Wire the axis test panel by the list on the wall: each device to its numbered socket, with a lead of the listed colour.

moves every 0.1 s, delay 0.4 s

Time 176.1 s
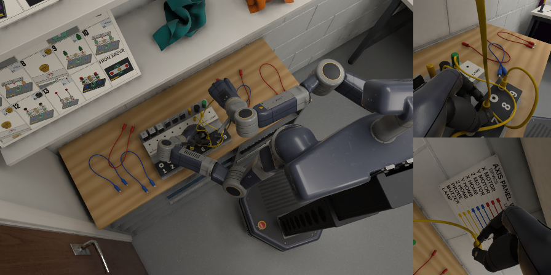C571 R511764381511586549431471567002t516535624i517558626m506545563r490543556l478542551e591732379 L499847368566575493489500401000t518464624i516442626m507455562r490457556l478459551e528808312

hold
hold
hold
Li505526488r500499500
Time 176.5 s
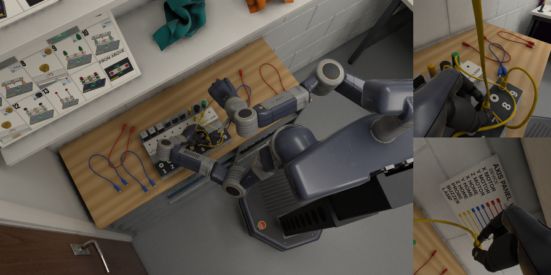C571 R511764381511586549431471567002t516535624i517558626m506545563r490543556l478542551e591732379 L499846368566575492489500401000t517464624i516441626m507455562r490457556l478459551e528808312

Lt501480492i504521491m500500502r500500501l500500501
Lt499493497i501509496m500500504r501503503l501501504
Lt498504500i499498499m499501509r500502505l501502507
Lt498506500i498495500m499501506r500502508l500501504
Lt498506500i499495500
Lm500500502r500500504l500500502
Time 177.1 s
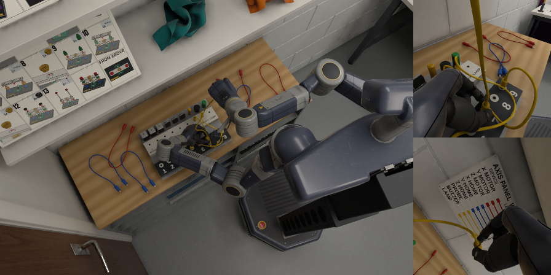C571 R511764381511586549431471567002t516535624i517558626m506545563r490543556l478542551e591732379 L499846368566575492489500401001t517464624i517441626m507456563r490457557l478459552e528808312

Lt499503500i500499500m500500502r500500502
Lm500500502
L501496500m500500502r500500501
L501492500m500500502l501500501
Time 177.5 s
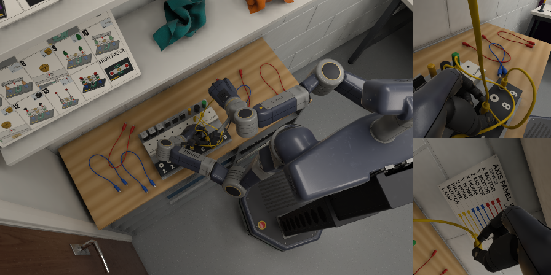C571 R511764381511586549431471567002t516535624i517558626m506545563r490543556l478542551e591732379 L499846368566575492489500401008t515470624i515437625m506457570r490460565l478460557e528808312

L502490500t500500501
L502490500t501499500
L502493500t501498500
L501496500
hold
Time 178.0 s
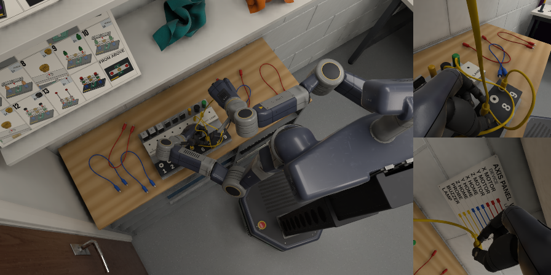C571 R511764381511586549431471567002t516535624i517558626m506545563r490543556l478542551e591732379 L499845368566575492489500401010t514472624i515436625m506457573r490460566l478460559e528808312

hold
Lt500502500i500498500
hold
R502500499
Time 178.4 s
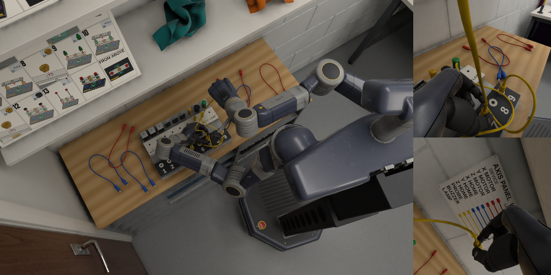C571 R511764381511586549431471567002t516535624i517558626m506545563r490543556l478542551e591732379 L499842368566575492489500401009t515470624i515436625m506457574r490460566l479460559e528808312

R500513504498500502500 L500496499
R498530510495500504500 L498492499501500500500
R497539514490500507500 L497489500
R498540515487501509500e510522524 L496488501500499500500
R499537514485501510500e513519525 L495485500500498499500
R499533513485501511500 L495483499500496499500
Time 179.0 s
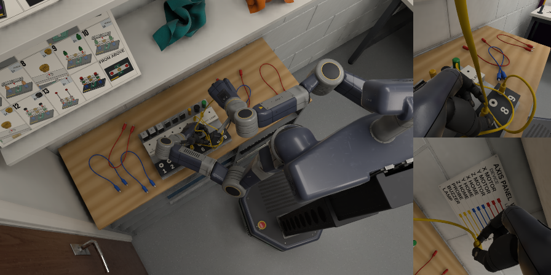C571 R510766382510587548432471567002t516535624i517558626m506545563r490543556l478542551e592734380 L499841368566575492489500401012t515472624i516435625m506457574r490460566l479460559e527808312

R499531512485501511500 L493481499500495499500
R500531511485501511500 L492479500500494499500e493495496
R499530511486501511500 L491478501500493499500
R499530511486501511500 L490479502500492498500
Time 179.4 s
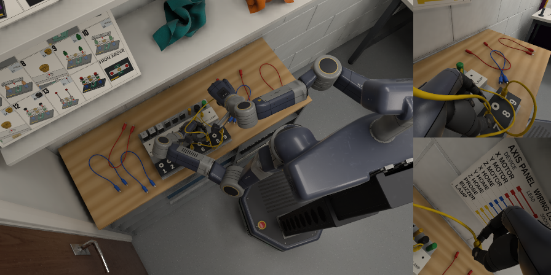C571 R508784388500595532435476572002t516535624i517558626m506545563r490543556l478542551e596743390 L496836368567574494490500400012t515472624i516435625m506457574r490460566l479460559e525807312

R500530511486500512500 L488481505500491498500
R500530511486500512500t503516495e522525514 L487483508500491499500
R500531511486501512500e521525510 L487484510501492499500
R500532511486501512500e520527507 L486486511501492498500
